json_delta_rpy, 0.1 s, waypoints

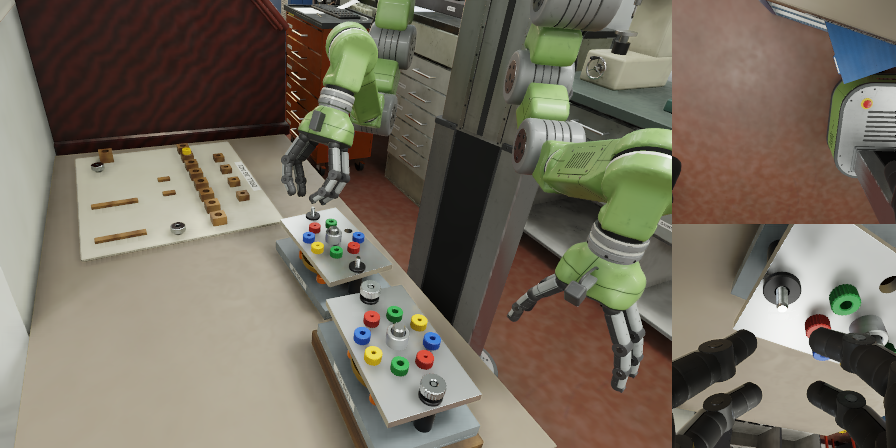R 474 24 129, 45 17 -88, -34 94 1, 30, tips 18 -23 146, 18 23 147, -18 22 147, -18 -22 146. L 358 467 73, 0 0 -100, 0 -100 0, 126, tips 18 74 147, 18 -74 147, -18 -74 147, -18 74 147. Base. Camera 914 590 520, -57 -63 -53, -77 64 7

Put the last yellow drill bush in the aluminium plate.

{"right": {"position": {"x": 5.4, "y": -56.3, "z": 0.0}, "rotation": {"roll": -0.4, "pitch": 0.2, "yaw": -0.8}, "thumb": {"thumb_x": 0.0, "thumb_y": 1.2, "thumb_z": 0.0}, "index": {"index_x": 0.0, "index_y": 0.0, "index_z": -0.1}, "middle": {"middle_x": 0.0, "middle_y": 0.9, "middle_z": 0.0}, "ring": {"ring_x": 0.0, "ring_y": 1.0, "ring_z": -0.4}}, "left": {"position": {"x": -0.1, "y": 0.0, "z": 0.1}, "rotation": {"roll": 0.1, "pitch": 0.0, "yaw": 0.0}}, "base": {"forward": -0.2, "left": -0.1, "turn_left": 0.0}}
